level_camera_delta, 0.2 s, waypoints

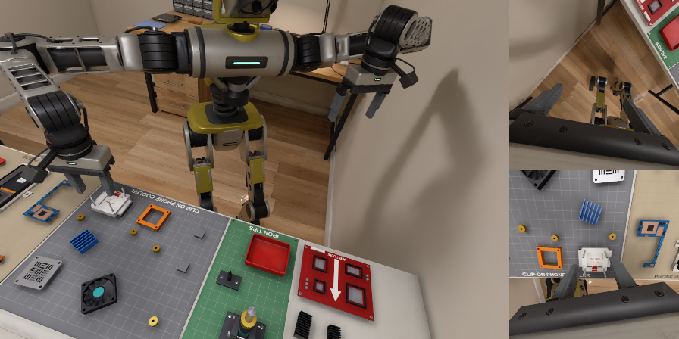R -314 474 366, 0 100 0, -100 0 2, 56. L 297 311 549, 0 100 0, -95 0 -32, 110. Base. Camera 571, 9 70 71, 99 -13 0

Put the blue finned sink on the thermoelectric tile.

R497500477500470500500 L500500500 B500500500
